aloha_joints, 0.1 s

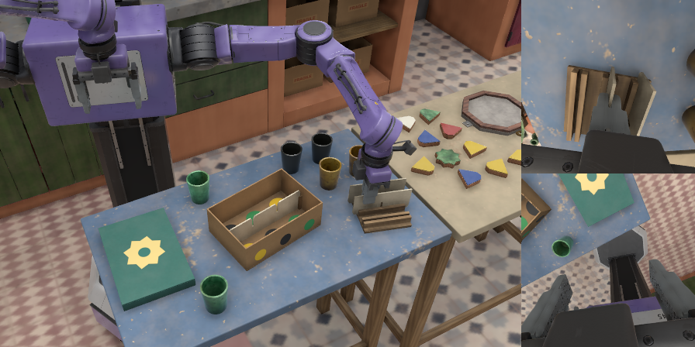R joints 148 9 73 90 113 107 -143, 355 49 346, 0 0 -100, 0 -100 0, 94. L joints 134 85 38 79 -54 -100 -66, 440 612 62, 0 -1 -100, -100 -3 0, 2. Torso joints 741. Base. Camera 1323 226 1010, -72 10 -68, 14 99 -1
[2.347, 1.490, 0.661, 1.372, -0.945, -1.746, -1.153, 0.02, 2.588, 0.153, 1.273, 1.568, 1.974, 1.870, -2.499, 1.00, 0.741, 0.000, 0.000, 0.000]

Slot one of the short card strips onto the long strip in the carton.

[2.406, 1.500, 0.692, 1.382, -0.913, -1.864, -1.114, 0.00, 2.589, 0.154, 1.274, 1.569, 1.974, 1.869, -2.499, 1.00, 0.741, 0.000, 0.000, 0.001]
